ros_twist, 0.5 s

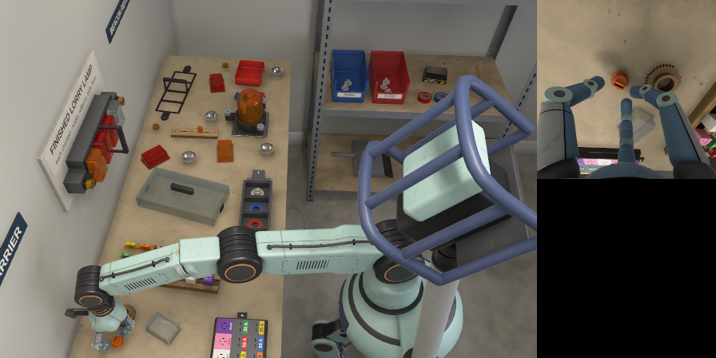R 676 126 54, 0 -1 -100, -42 -91 1, 31, tips 0 -43 147, 12 7 147, -12 7 146. Base. Camera 240 658 1323, 4 -65 -76, -100 -6 0

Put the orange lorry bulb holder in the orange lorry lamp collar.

twist: {linear: {x: 0.000, y: 0.000, z: -0.051}, angular: {x: 0.00, y: 0.00, z: 0.00}}
gripper: {position: 0.031}
thumb: {thumb_x: 0.000, thumb_y: 0.000, thumb_z: 0.000}
index: {index_x: 0.000, index_y: 0.000, index_z: 0.000}
middle: {middle_x: 0.000, middle_y: 0.000, middle_z: 0.000}
cmd_vel: {linear: {x: 0.000, y: 0.000}, angular: {z: 0.000}}
